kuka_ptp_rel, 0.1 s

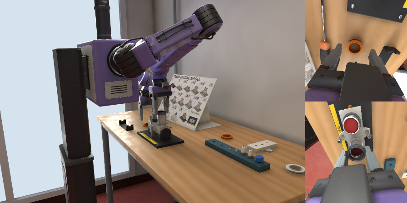R joints 120 24 61 136 -62 -71 33, 281 -51 142, 0 0 -100, 100 -1 0, 47. L joints 94 60 60 138 -85 -84 13, 318 181 59, 0 0 -100, -100 2 0, 72. Torso joints 795. Base. Camera -248 -1070 416, 42 89 -19, 90 -44 -4

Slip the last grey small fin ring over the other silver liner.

R: PTP_REL {A1 -0.19, A2 -0.15, A3 -0.24, A4 -0.03, A5 -0.46, A6 0.23, A7 0.12}
R: GRIP(36.6)
